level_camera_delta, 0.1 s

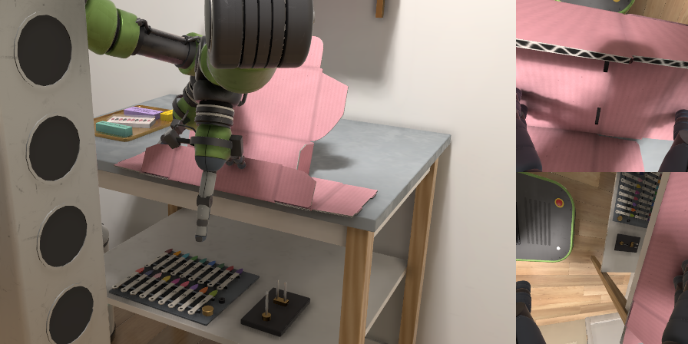R -57 392 944, 6 96 27, 23 -28 93, 126, tips 0 -102 128, 12 103 128, -12 100 131. L -118 413 1177, 4 100 7, -91 1 42, 126, tips 0 103 126, 12 -103 128, -12 -102 129. Base. Camera 1170, 1 34 94, 100 -2 0

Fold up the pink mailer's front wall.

R511507520495500501500t500499499i500500500m500512488 L496510498500501503500t500500500i500505503m500500500 B500500500
